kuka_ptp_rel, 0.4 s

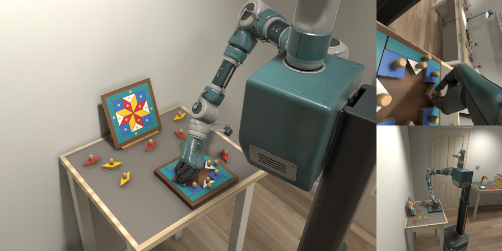R joints 87 38 -143 107 -13 15 22, 360 -47 37, 33 32 -89, -70 71 0, 3, tips 15 33 124, 16 57 126, 6 45 65, -10 42 58, -21 41 53. Torso joints 819. Camera -163 673 923, 46 -65 -61, -80 -60 3

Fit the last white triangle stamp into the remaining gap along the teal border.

PTP_REL {A1 -1.86, A2 1.96, A3 1.97, A4 -0.01, A5 -0.39, A6 0.07, A7 -1.72}
GRIP(0.0)
